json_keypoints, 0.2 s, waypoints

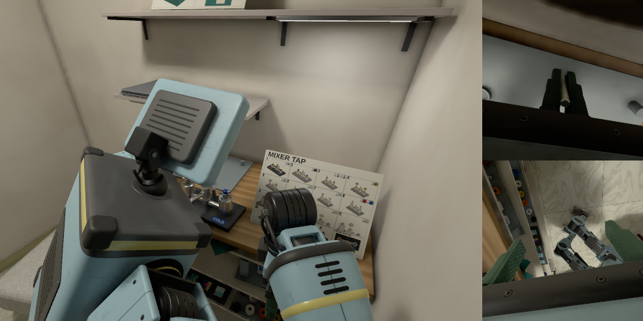R 299 -301 218, 0 0 -100, -77 -63 0, 110. L 608 595 89, 17 13 -98, 60 -80 -1, 7. Base. Camera 80 -499 687, 46 73 -51, 85 -52 1
{"right": {"points": [299.6, -301.3, 337.9, 349.7, -260.2, 217.8, 249.0, -342.4, 218.0]}, "left": {"points": [588.4, 579.4, 206.6, 616.6, 584.4, 89.3, 600.4, 606.2, 89.5]}, "base": [0.0, 0.0, 0.000]}

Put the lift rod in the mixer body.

{"right": {"points": [299.2, -301.4, 337.8, 349.4, -260.3, 217.7, 248.7, -342.5, 217.9]}, "left": {"points": [525.0, 555.7, 210.1, 551.6, 562.4, 92.8, 539.4, 578.8, 92.8]}, "base": [-0.2, 0.2, 0.000]}
